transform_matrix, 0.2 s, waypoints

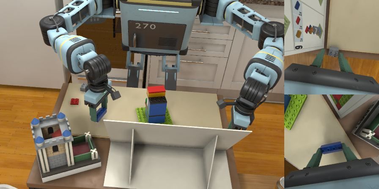R 595 -194 71, -1 0 -100, 92 -39 0, 62. L 640 288 50, 7 -17 -98, -99 13 -9, 44. Base. Camera 1503 -28 956, -76 -1 -65, -6 100 5
right matrix: 0.387 0.922 -0.006 0.595 0.922 -0.387 -0.002 -0.194 -0.004 -0.005 -1.000 0.071; gripper: 0.062
left matrix: -0.148 -0.987 0.066 0.640 -0.977 0.135 -0.168 0.288 0.157 -0.090 -0.984 0.050; gripper: 0.044
base: 0.000 0.000 0.000

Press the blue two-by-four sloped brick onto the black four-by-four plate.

right matrix: 0.121 0.993 -0.004 0.601 0.993 -0.121 -0.004 -0.167 -0.005 -0.004 -1.000 0.092; gripper: 0.053
left matrix: -0.148 -0.987 0.066 0.640 -0.976 0.135 -0.168 0.288 0.157 -0.090 -0.984 0.050
